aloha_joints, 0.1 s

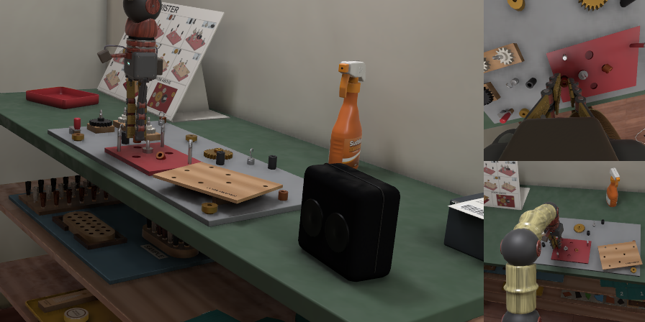R joints -14 14 25 92 0 49 18, 581 140 63, -1 -1 -100, -5 -100 1, 16. Torso joints 294. Base. Camera 68 -1362 435, 44 86 -26, 89 -44 7
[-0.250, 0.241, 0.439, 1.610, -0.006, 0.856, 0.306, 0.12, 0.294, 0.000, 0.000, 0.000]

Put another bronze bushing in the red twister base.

[-0.248, 0.248, 0.443, 1.609, -0.006, 0.846, 0.305, 0.06, 0.294, 0.000, 0.000, 0.000]
